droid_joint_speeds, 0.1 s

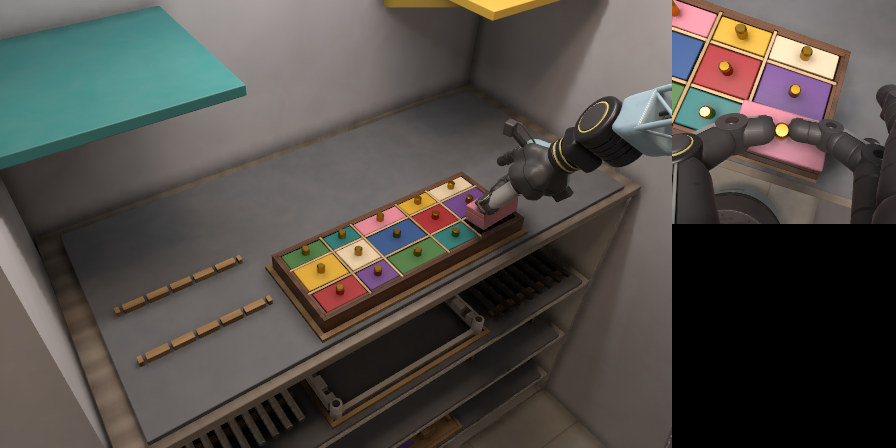R joints 16 2 -14 128 45 21 24, 613 -231 107, 60 -6 -79, -4 -100 5, 10, tips 0 -19 157, 30 95 177, 0 14 160, -30 94 177. Torso joints 312. Camera 316 611 793, 46 -58 -67, -78 -63 0

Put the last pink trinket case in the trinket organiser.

[-0.02, 0.01, 0.01, 0.04, 0.01, -0.10, 0.07, 1.00, 0.000, 0.000, 0.000, 0.000, 0.000, 0.000, 0.000, 0.000, 0.000, 0.000, 0.000, 0.000, 0.000]
